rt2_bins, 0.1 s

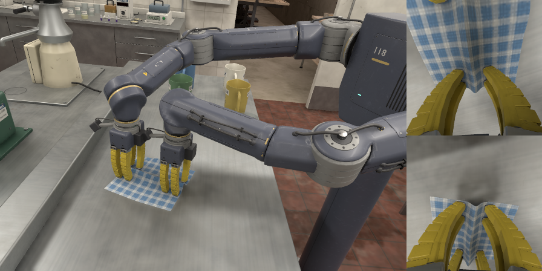R 711 -313 7, 0 0 -100, -79 -62 0, 36. L 621 -201 7, 0 0 -100, -78 -62 0, 36. Camera 909 320 542, -49 -70 -53, -84 53 9

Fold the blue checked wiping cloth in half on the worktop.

0 128 128 128 128 128 128 194 128 128 129 128 128 128 193
